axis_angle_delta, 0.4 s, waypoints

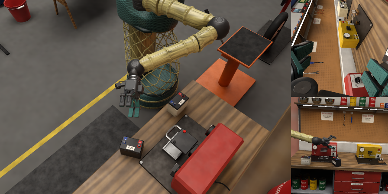R 573 -830 301, 60 -79 -15, 10 26 -96, 112. Camera 965 -1154 1171, -38 41 -83, 73 69 1

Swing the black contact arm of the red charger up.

position: 4.8 3.5 -5.4; rotation: 0.15 0.70 0.70 28.3; gripper: 11.2
